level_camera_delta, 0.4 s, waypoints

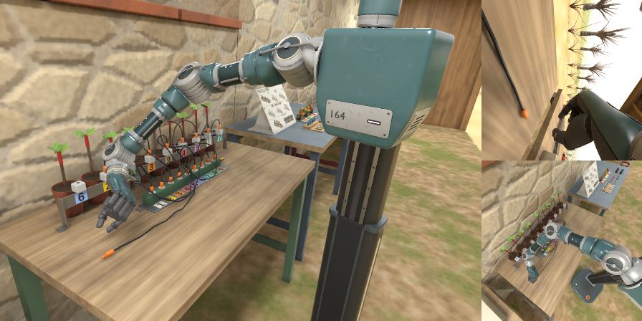R -330 461 651, -37 60 -71, 87 -3 -49, 10, tips 15 29 124, 15 65 125, 7 43 74, -10 40 66, -21 39 59. Base. Camera 558, 2 37 93, 100 -6 0

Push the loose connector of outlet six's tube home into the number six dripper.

R500560505500500500501t500500500i500500500m500500500r500500499l501500499 B500500500
